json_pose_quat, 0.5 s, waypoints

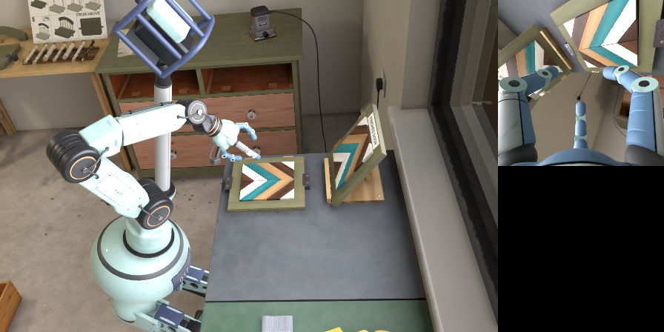R 248 219 198, 47 39 -79, -75 65 -13, 74, tips 0 -45 146, 39 22 147, -39 22 147. Base. Camera 767 -947 1226, -31 69 -65, 94 32 -11
{"arm": {"position": [0.248, 0.219, 0.198], "rotation": [0.311, -0.414, 0.852, 0.076], "gripper": 0.074, "thumb": [0.000, -0.045, 0.146], "index": [0.039, 0.022, 0.147], "middle": [-0.039, 0.022, 0.147]}, "base": [0.000, 0.000, 0.000]}

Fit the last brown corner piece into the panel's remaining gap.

{"done": true}
